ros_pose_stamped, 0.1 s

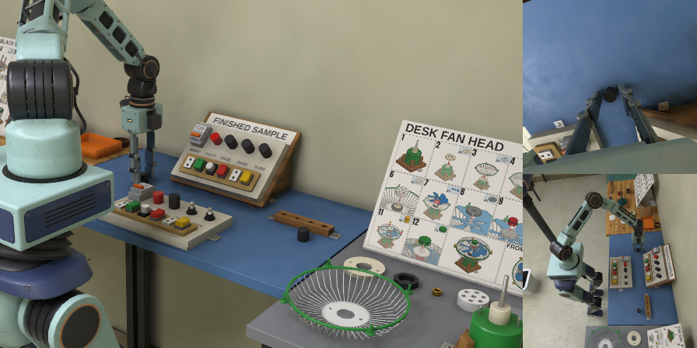R 522 206 31, 0 0 -100, 100 0 0, 40. Base. Camera -805 -987 704, 79 50 -35, 54 -84 5
pose: {position: {x: 0.5219, y: 0.2056, z: 0.0314}, orientation: {x: -0.707, y: -0.707, z: 0.001, w: 0.000}}
gripper: {position: 0.0397}
base: {forward: 0.0000, left: 0.0000, turn_left: 0.000}

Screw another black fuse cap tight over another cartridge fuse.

pose: {position: {x: 0.5220, y: 0.2056, z: 0.0319}, orientation: {x: -0.707, y: -0.707, z: 0.000, w: 0.000}}
gripper: {position: 0.0000}
